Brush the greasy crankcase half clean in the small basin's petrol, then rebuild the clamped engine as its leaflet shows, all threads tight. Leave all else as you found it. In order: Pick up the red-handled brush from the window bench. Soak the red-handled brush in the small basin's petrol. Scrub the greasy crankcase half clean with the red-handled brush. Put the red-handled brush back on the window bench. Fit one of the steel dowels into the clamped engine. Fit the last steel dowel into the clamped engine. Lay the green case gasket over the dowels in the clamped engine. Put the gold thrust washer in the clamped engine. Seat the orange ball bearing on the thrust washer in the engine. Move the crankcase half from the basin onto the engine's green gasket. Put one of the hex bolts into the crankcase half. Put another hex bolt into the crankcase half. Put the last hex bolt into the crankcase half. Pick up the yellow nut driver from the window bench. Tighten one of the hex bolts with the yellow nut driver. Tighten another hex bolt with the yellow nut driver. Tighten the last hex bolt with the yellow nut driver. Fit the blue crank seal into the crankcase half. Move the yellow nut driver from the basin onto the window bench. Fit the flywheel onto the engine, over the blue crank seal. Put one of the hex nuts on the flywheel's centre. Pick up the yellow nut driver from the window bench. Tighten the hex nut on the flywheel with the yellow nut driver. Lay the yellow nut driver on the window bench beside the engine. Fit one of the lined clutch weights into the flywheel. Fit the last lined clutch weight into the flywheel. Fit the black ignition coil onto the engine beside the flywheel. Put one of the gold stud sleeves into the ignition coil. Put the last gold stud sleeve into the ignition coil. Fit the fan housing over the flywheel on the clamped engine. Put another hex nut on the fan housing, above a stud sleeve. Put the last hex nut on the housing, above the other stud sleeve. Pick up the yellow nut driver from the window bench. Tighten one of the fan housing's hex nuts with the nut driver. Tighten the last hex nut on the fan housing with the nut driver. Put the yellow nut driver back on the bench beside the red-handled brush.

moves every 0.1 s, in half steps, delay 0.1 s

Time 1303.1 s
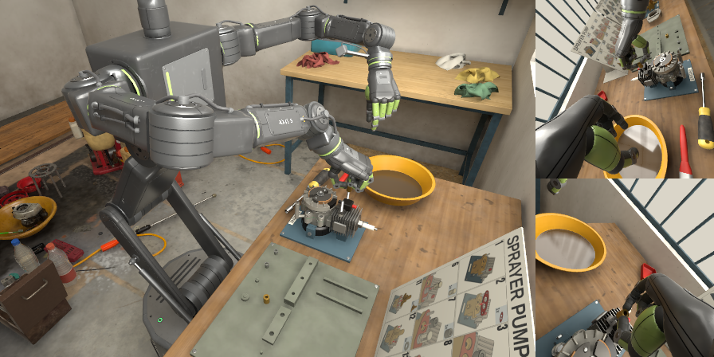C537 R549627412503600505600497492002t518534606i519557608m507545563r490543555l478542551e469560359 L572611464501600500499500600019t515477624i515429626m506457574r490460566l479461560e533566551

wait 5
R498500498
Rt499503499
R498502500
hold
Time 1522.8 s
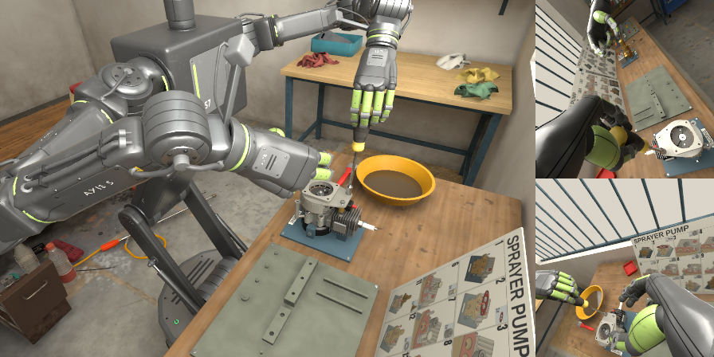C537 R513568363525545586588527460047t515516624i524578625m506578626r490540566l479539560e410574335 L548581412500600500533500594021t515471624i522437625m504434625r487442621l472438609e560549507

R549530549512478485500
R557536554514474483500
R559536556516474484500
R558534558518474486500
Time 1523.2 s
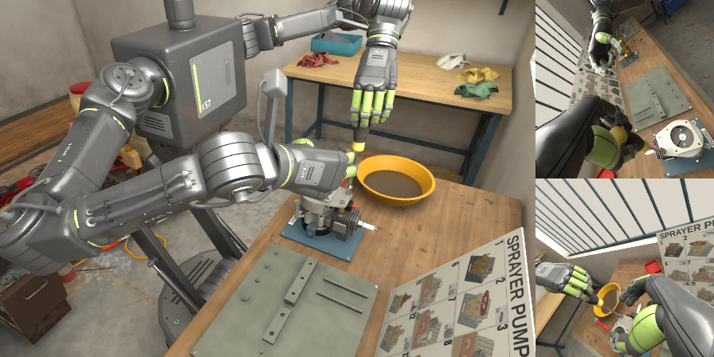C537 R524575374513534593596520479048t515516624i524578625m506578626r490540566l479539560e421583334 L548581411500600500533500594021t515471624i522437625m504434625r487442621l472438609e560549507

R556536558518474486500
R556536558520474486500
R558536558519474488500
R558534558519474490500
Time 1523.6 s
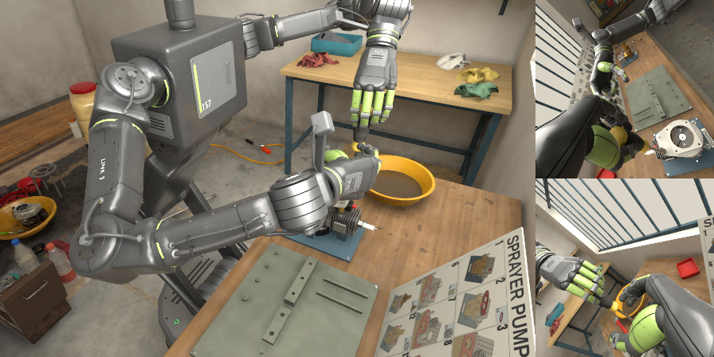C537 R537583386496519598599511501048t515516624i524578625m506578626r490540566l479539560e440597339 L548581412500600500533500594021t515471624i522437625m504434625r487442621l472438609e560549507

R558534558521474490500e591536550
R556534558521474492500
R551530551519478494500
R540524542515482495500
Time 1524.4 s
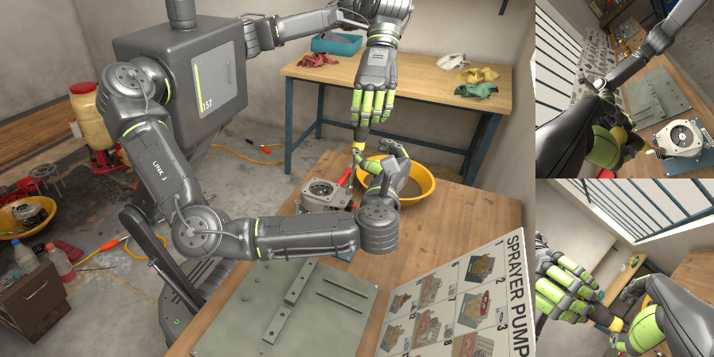C537 R554594403471500596596499529048t515516624i524578625m506578626r490540566l479539560e470608358 L548581412500600499533501594021t516471624i522437625m504434625r487442621l472438609e560549508

R498498500500500500500
hold
R497502506
R490510515
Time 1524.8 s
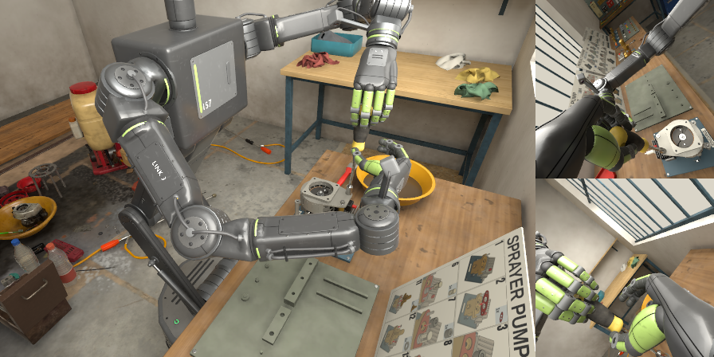C537 R554594402471500596596499529048t515516624i524578625m506578626r490540566l479539560e470608358 L548581412500600499533501594021t516471624i522437625m504434625r487442621l472438609e560549508

R486516523 Lt501473490r500500501
R483514524
R487508527500500502500
R489504527 Lr500498500
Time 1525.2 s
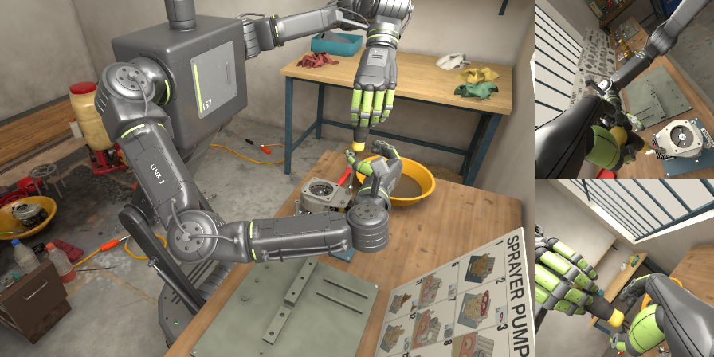C537 R551597407471500596596500529048t515516624i524578625m506578626r490540566l479539560e467611358 L548581412500600499533501594021t515471624i522437625m504434625r487442622l472438609e560549508

R492500523
hold
Lr501503499
hold
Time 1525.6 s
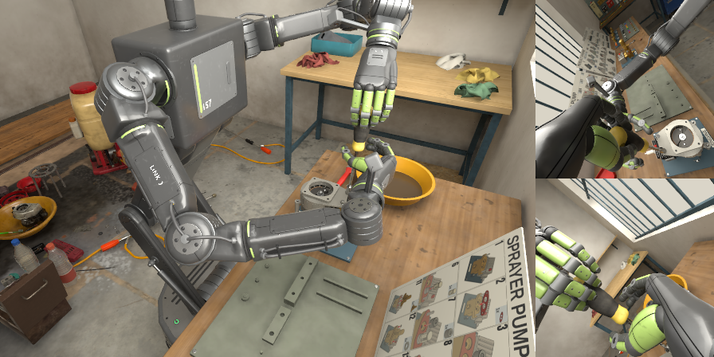C537 R550598411471500596596500529048t515516624i524578625m506578626r490540566l479539560e466612359 L548581412500600499533501594021t515471624i522437625m504434625r487440621l472438609e560549508

R498496502
R498494502
R498492500
R498488500
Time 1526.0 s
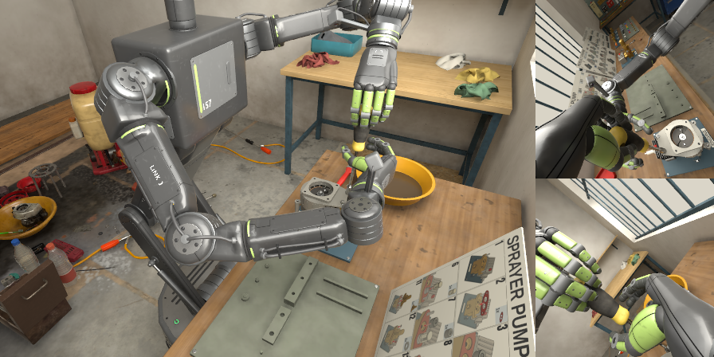C537 R550597410471500596596500529048t515516624i524578625m506578626r490540566l479539560e466612359 L548581412500600499533501594021t515471624i522437625m504434625r488442621l472438609e560549507

R498488500
R500490500
hold
R498496502
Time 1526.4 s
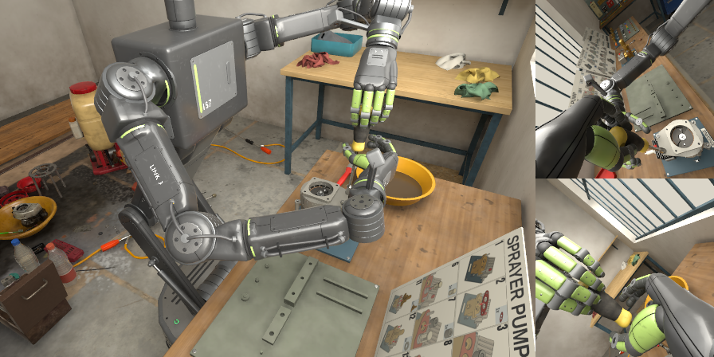C537 R551595410471500596596500529048t515516624i524578625m506578626r490540566l479539560e466612358 L548581412500600499533501594021t515471624i522437625m504434625r488442621l472438609e560549507

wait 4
R496498500
hold
hold
hold
Rt500505500i500495500m500495500 Lt503473490
hold
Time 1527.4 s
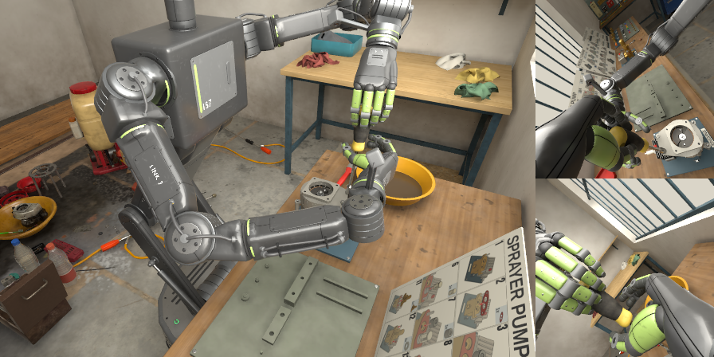C537 R550595410471500596596500529048t515516624i524578625m506578626r490540566l479539560e466612358 L548581412500600499533501594021t515471624i522437625m504434625r488442621l472438609e560549507

Rt500505500i500495500m500495500
Rt500504500i500495500m500494500
Rt500503500i500495500m500494500
Rt500503500i500495500m500494500
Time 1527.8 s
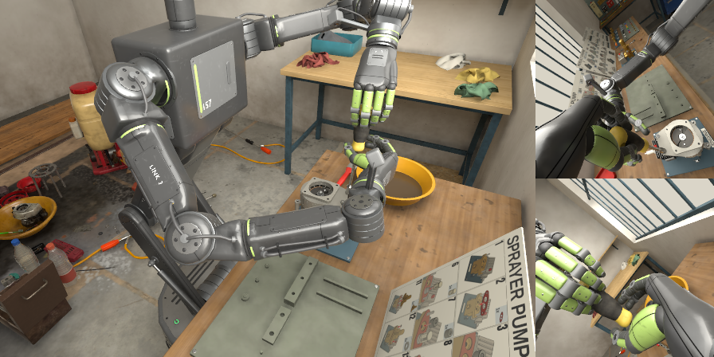C537 R550595410471500596596500529035t515521624i524572625m506572626r490540566l479539560e466612358 L548581412500600499533501594021t515471624i522437625m504434625r488442621l472438609e560549507

Rt500504500i500495500m500494500
Rt500504500i500495500m500499500
Rt500504500i500495500
Rt500504500i499500500
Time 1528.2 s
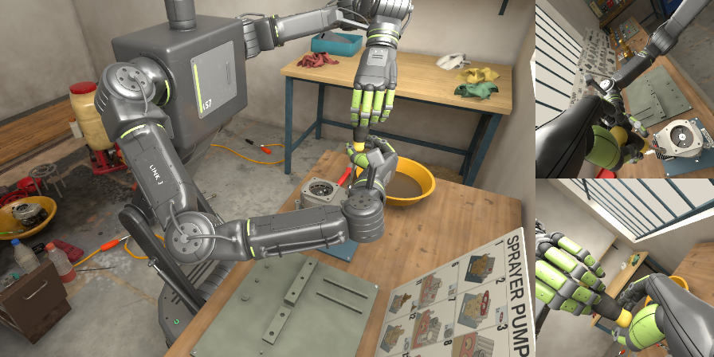C537 R550595410471499596596500529026t515525624i524566626m506567626r490540566l479539560e466612358 L548581412500600499534501594021t516471624i522437625m504434625r488442621l472438609e560549507

Rt500503499i499497499m500497499
Rt501513496i499491497m500492497r500500498l500500498
Rt502522493i498485496m499487495r500500497
Rt502526491i498484495m499485494r500500497l501500497
Rm499486494r500500497
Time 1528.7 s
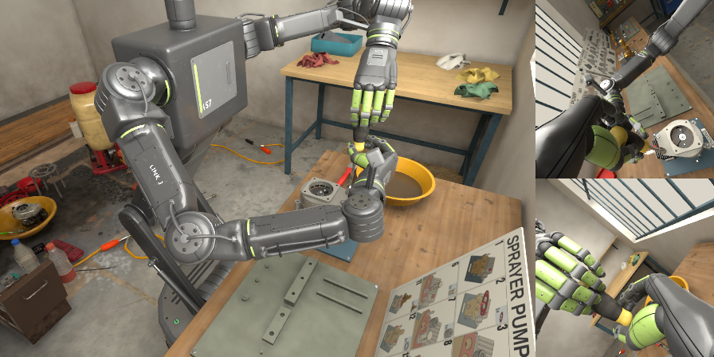C537 R550595410471500596596500529021t515528624i524564626m506565625r490540564l479539558e466612358 L548581412500600499533501594021t516471624i522436625m504434625r488442621l472438609e560549507

Rt502526491r500500497l501501497 Lt501473490i498514495r499500500
Ri498485495r500500497
Rr500500497l500500498
Rr500501497l500500498 Lt500473490
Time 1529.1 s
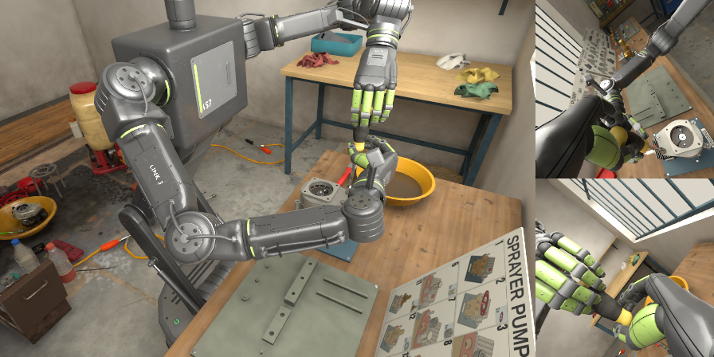C537 R550595410471499596596500529021t515529624i524564626m506565625r490540560l479540554e466612358 L548581412500600499533501594021t516471624i521436625m504434625r487442621l472438609e560549507

Lt499485496i500508498m501507498
Lt500499500i500501500m500501500
Rr499501498l500501499 Lt500502500i500498500m500498500r500498500l500498500
Lt500503500i500496500m500496500r500496500l500495500
Lt500509500i500491500m500491500r500486500l499486500
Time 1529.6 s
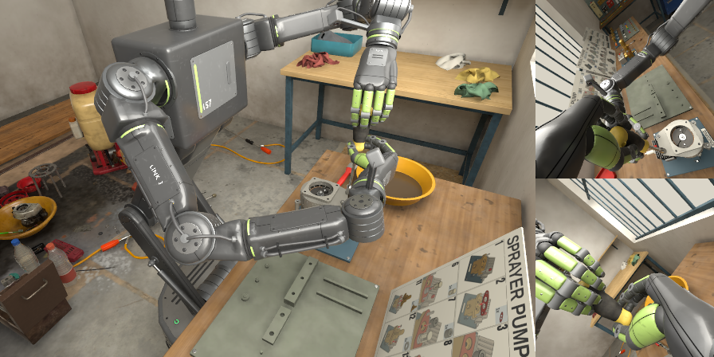C537 R550595410471500596596501529021t515529624i524564626m506565625r490541557l479540552e466612358 L548581412500600499533501594024t516473625i521434625m504433626r487442621l472438609e560549507

Rm500487495r500501499l500501499 Lt499511500i499488500m500489500l499486500
Lt499507500i500493500m500495500r500488500l501490500
Li500498500r500493501l501496500
hold
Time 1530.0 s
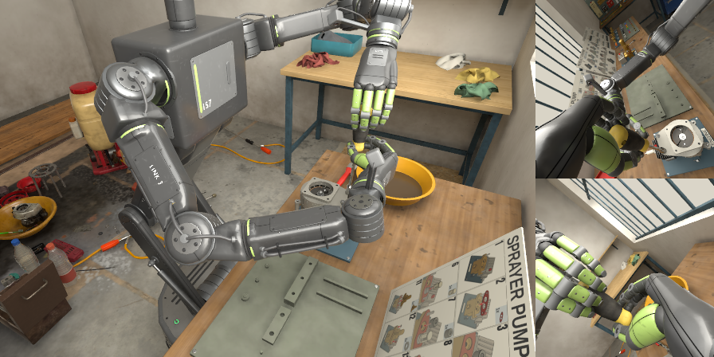C537 R550595410471500596596500529021t515529624i524564626m507565625r490542556l478542551e466612358 L548581412500600500533500594045t515483625i521423625m504422626r487427621l472422609e560549508

hold
hold
R496498502 L496498502
R494498501 L494498499500496500500
R492498499 L496498500500490500500
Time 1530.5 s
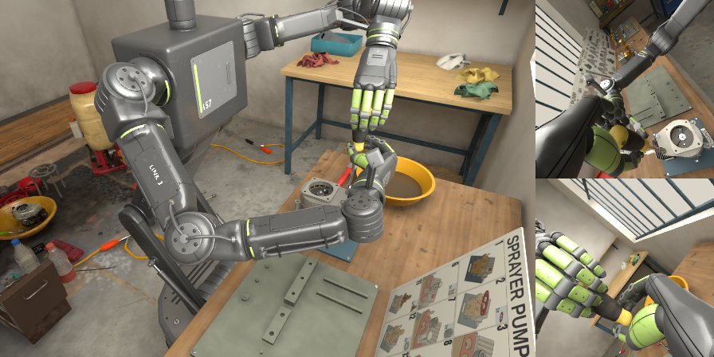C537 R550595410471500596596500529021t515529624i524564625m507565625r490542556l478542551e466612358 L548581412500600500533500594045t515483625i521424625m504423626r487423622l472421609e560549507

L496498500500488500500
hold
L498498502
R498498502
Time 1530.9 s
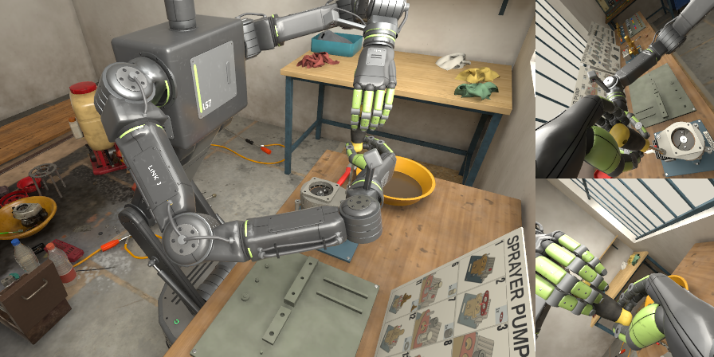C537 R549595410471500596596500529021t515529624i524564625m507565625r490542556l478542551e465612358 L547581411500600500527501596045t515483625i521424625m504423626r487423622l472421609e559548508

hold
hold
hold
L496500500
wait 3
L498498502500478500500e495482508
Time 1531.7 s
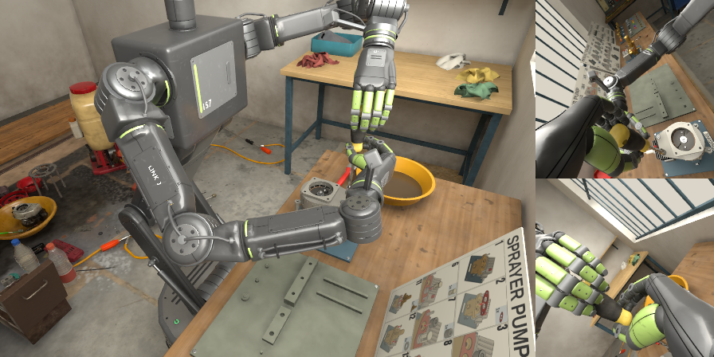C537 R549595410471500596596500529021t515529624i524564625m507565625r490542556l478542551e465612358 L547581411500600500527501596045t515483625i521424625m504423626r487423622l472421609e560548508

L498498502500460500500
L496496504500472500500
hold
hold
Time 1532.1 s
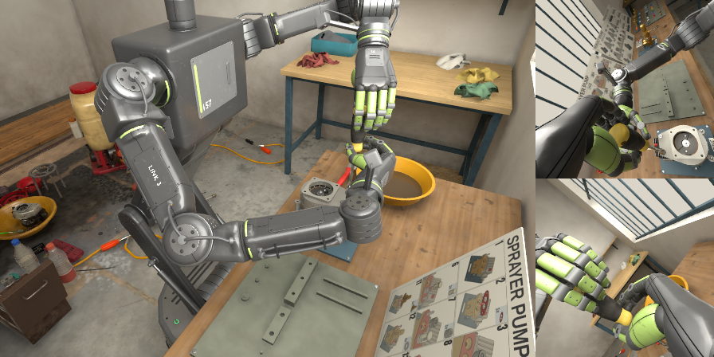C537 R549595410471500596596500529021t515529624i524564625m507565625r490542556l478542551e465612358 L547581411500600500509500600045t515483625i521424625m504423626r487423622l472421609e558544510

Rt504526490r500501500
Rt504531487i497483494m499484493 Lt500494500i500505500m500506500r501506500l500504500
Rt505538482i496479492m499481491
Rt505539481i496478491m498480490 Lt500494500i500505500m500506500r500506500l500504500
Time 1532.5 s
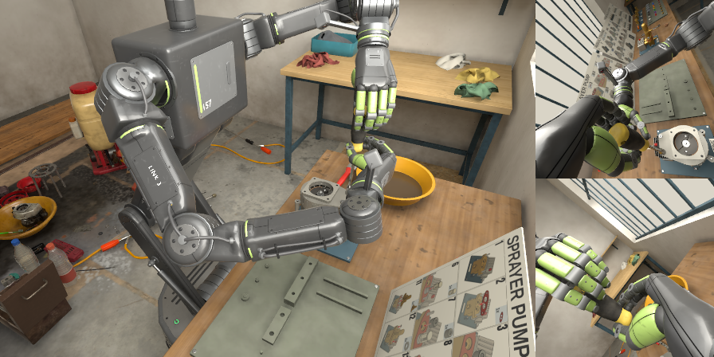C537 R549595410471500596596500529020t515529624i524564625m507565625r490543556l478542551e465612358 L547581411500600500508500600042t515482625i521425626m504425626r487425622l472422609e558544510

Lt500495500i500505500m500506500r500506500l500505500
Rt505532486i499481492m499483492r500500499 Lt500496500i500505500m500506500r500506500l500505500
Rt505531487i499481493m501483493 Lt500496500i500506500m500501500r500506500l500505500
Rt506534485i498479492m501482492 Lt500495500i500501500m500500499r500506500l500505500
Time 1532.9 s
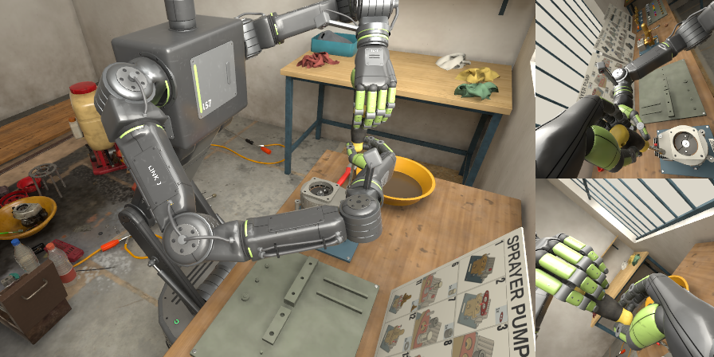C537 R549595410471500596596500529020t514530624i523564626m505565625r490543556l478542551e465612358 L547581411500600500508501600028t515474625i521431626m504432626r488434622l472429609e558544510

Rt505538481i496477491m499480490 Lt500493499i500505499m500504499l500507500
Lt502479493i499513496m501509497
Lt503471488i499518494m501512496
hold
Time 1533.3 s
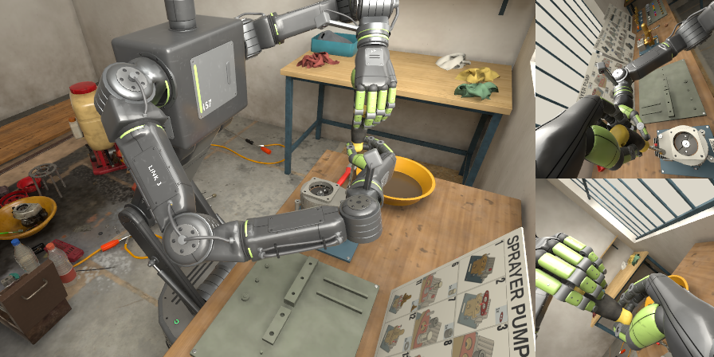C537 R549595410471499596596500529019t514530624i523564626m504565625r490543555l478542551e465612358 L547581411500600500508500600024t516471625i521433626m504433626r488439622l472436609e558544510

Lt502472489i499518494m501513496r500501500l500502500
Lt502473489
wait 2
R494500501498518500500 L498498502500516498500
R492500501498536500500 L498498502500536498500
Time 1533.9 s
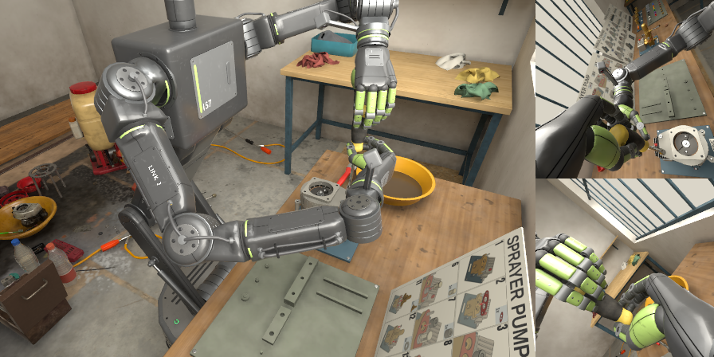C537 R549595410471499596596500529019t514530623i522564626m504565625r490543555l478542551e465612358 L547581411500600499508501600022t516470624i521433625m504433626r488440622l472439609e558544510

R488500501498546500500e422516474 L496498500500548500500
R488502501500554500500e416508471 L498498500500552500500
R490502503500552500500 L498498500500550500500
R494502503500544500500t505536483i498476490m502479490 L498498502500544500500t499468486i499519493
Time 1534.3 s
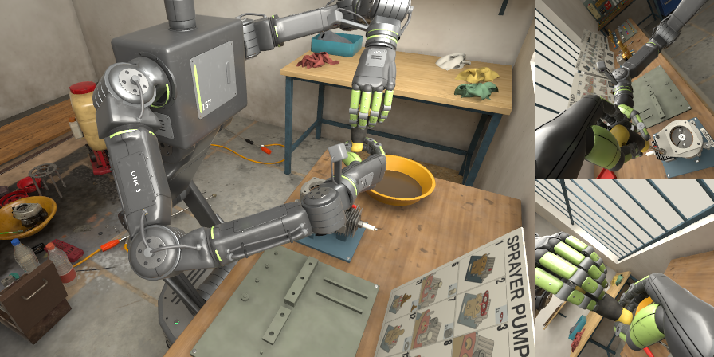C537 R549595410504500600600500496019t515531623i523564626m504565625r490543555l478542551e449615353 L547581412500600499540500592022t519471624i521434625m504434626r488440622l472439609e560550506

R498502504500536500500 L498498502500536500500t498464483i499522492m501512495
R498500502500530500500t503534484i496475489m500478488 L498498502500528500500t498461480i499524491m501513494
R500496502500518498500 L496496502500516500500t497461481
Lt497462481
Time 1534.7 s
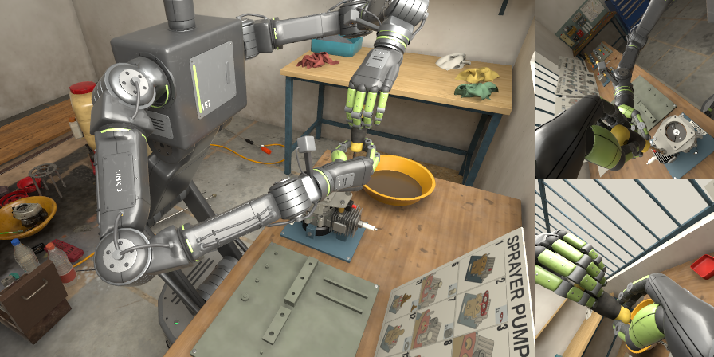C537 R548596409530501595595500470018t517532623i526565626m510566626r490543555l478542551e440610347 L547581411500600499564500577021t521470624i520434625m504435626r488440622l472439609e560553501

R502496502 Lt496462481
hold
R503494506e507484491
R504490521e519442470 L498496502500504500500
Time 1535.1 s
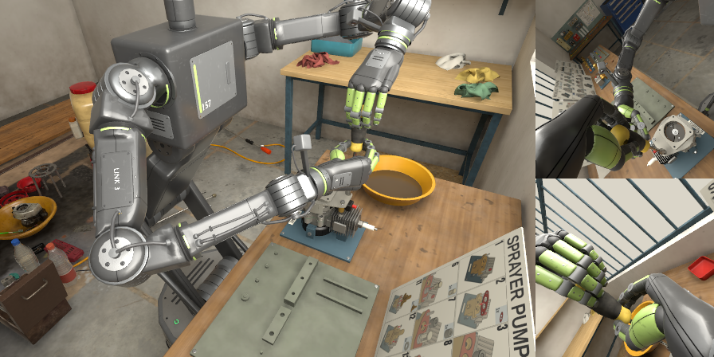C537 R548596410531500595595500469018t516532622i525565626m510566626r490543555l478542551e439609346 L547581412500600499565500576021t520470624i519434625m504435625r488440622l472439609e560553500

R502490520500508498500e529400453 L498496502500510500500t495462481
R498496504502516498500t504535483i496477490m495479489 L496496500500512500500
R494496495502522496500 L496496500498516500500t493460480i501523491m501511496
R496494498500526496500 L498496502498520500500
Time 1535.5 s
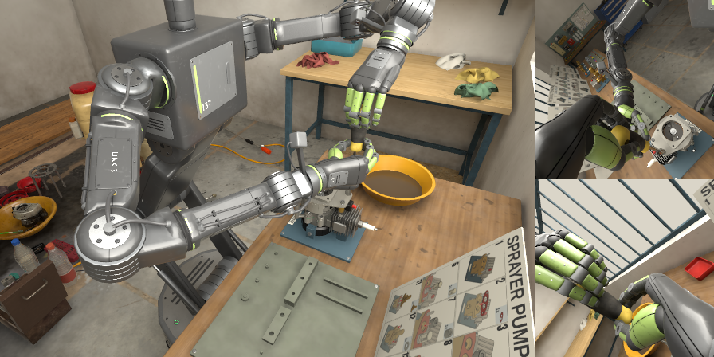C537 R548595410538499593593501462018t516533622i525565626m508567626r490543555l478542551e442592338 L547581411500600500570500571021t520470624i519434625m504436625r488440622l472439609e560553499

R498494500498524498500 L498496504500522500500t493462481i501524491m501513495e496498478
R498494500498522500500 L498496502500520500500
R498496498 L498496502500512500500
R500496498500508498500 L498496502500506500500
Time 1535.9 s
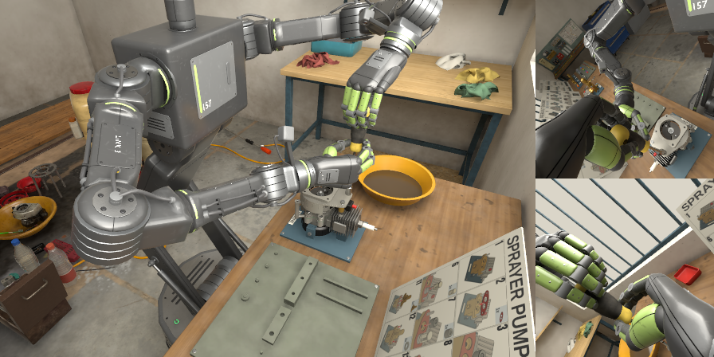C537 R547596410551500586586501449018t516532622i525565626m507566626r490543555l478542551e446579335 L547581412500600499580501560020t519469624i522434625m503434626r488440622l472439609e560554495

R502496500500504498500 Lt493463481i499523491m502515493
hold
hold
R500494500500508498500 L498496502500508500500t492463481i497521492
R498494502500516498500 L498496502500516498500
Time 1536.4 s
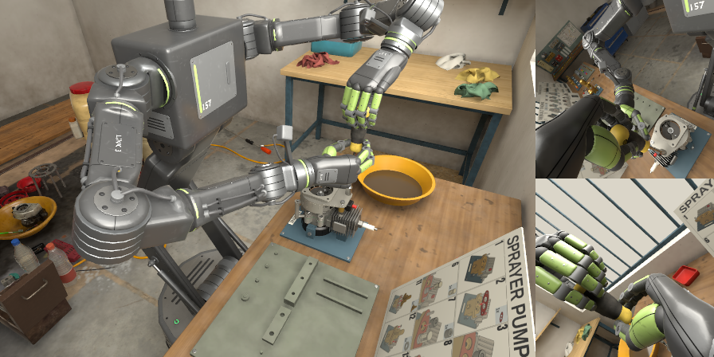C537 R548596410553500585585501447018t516532622i525565626m507566626r490543555l478542551e446579335 L547581412499600499580501560020t519469624i524435625m504434626r488440622l472439609e560554495

R498494502500520498500 L498496504500522498500
R498494504500524498500 L498496504500524500500
R498492504500524498500 L498496502500524500500
R498492502498522498500t503534484i496476490m498478489 L498496502500520500500
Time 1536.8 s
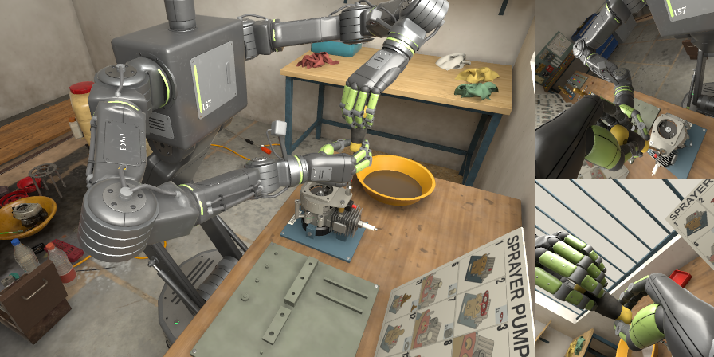C537 R547596410563500578578501437018t516533622i525565626m507567626r490543555l478542551e449578336 L547581412500600499587501549019t519469624i523435625m504434626r488440622l472439609e559554491

R500494502498516496500 L498496502500514500500t491464482m502516493
hold
Ri495474489m499476488
R502494498500504498500
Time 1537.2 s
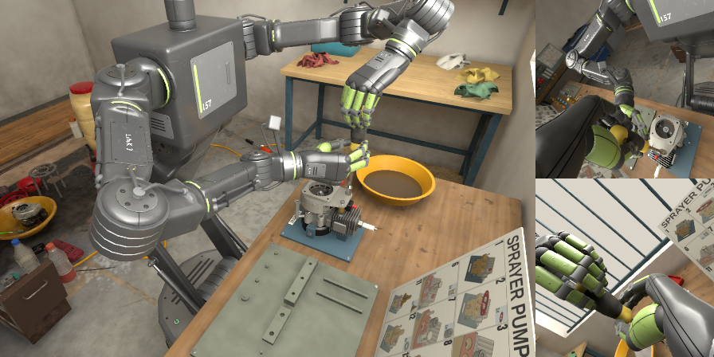C537 R547596410570501572572500430018t515534621i525566626m506567627r490543555l478542551e452579337 L548581412499600499591501541018t519468623i523436625m503434626r488440622l472439609e559555489

Rt502532486
Lt490467484m502515494
R504494498500492496500t501527489i495477491m504478489 L496496502500492498500t488470486i497517494m502514494
R504494496500478496500t500525490i495478491m505479489 L496496502500476498500t488472487i497516494m502515494e504492521
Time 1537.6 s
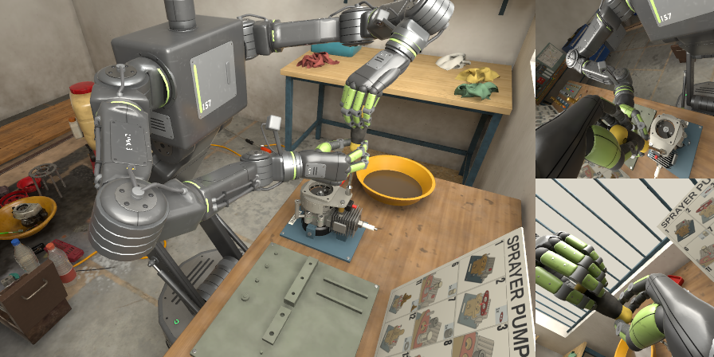C537 R547596410570501572572501430017t515534622i525566626m501566626r490543555l478542551e452579337 L548581412499600499591501541018t519468623i523436625m503434626r488440622l472439609e559555489

R506494499502466498500t500524491m504480490 L496496502502466500500t488473488i498514495
R506494501500458500500t500524491i498480492m501482491 L498498502500460500500t489474489m502515494
R502496502500466500500t500524491i499482494m499485494e480524500 L498498500500468500500t490474489i499513496
R499498506500482500500t500525491i499484495m500487495 L500496500500480500500t493475489i498511496m502515494r500504498
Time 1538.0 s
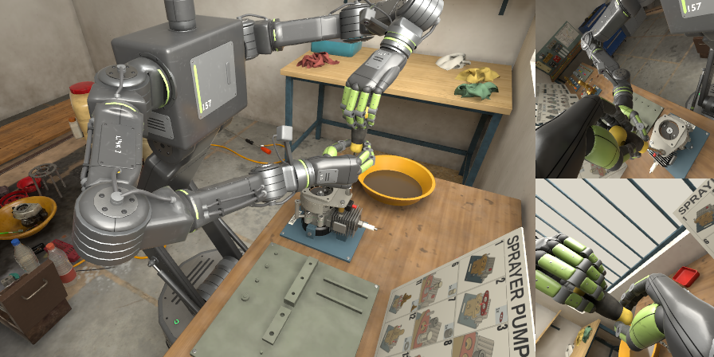C537 R548595409550500587587500450019t514531623i522564625m507565625r490543555l478542551e445580335 L547581412500600500578500562019t514469624i523437625m503433626r488440622l472439609e560554496

R497500506498488500500 L500498500500488500500t494475490i498510497r500505498
R498496520498486498500e495550512 L500498502498490500500t495475490i498509497
R499494530500484498500m499488495e493588525 L502498502498490500500m501514494r501505498
R498494524500486498500t499525491e486614541 L502498500500490500500t496474490r501504499
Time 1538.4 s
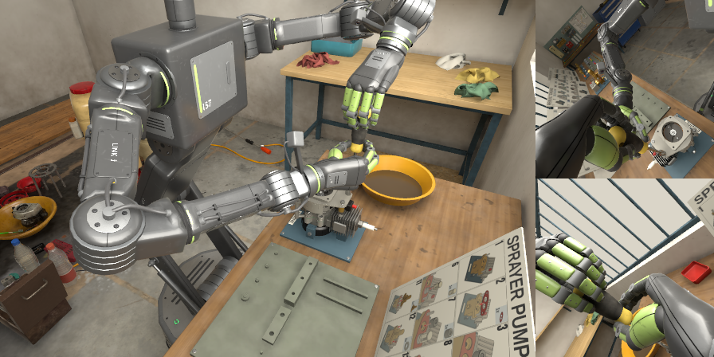C537 R548595409539500592592500461019t514531623i522564626m507565625r490543555l478542551e443587336 L547581412500600500570501571020t512471624i522438625m504433626r487440622l472439609e560553499

R497502506500490500500e483614552 L500498498500490498500m501512495r500502499
R498504504500486502500e495592552 L500498498498486498500
R497502506500482500500 L500498500498484500500
L502498502500490500500t498474490r501504499
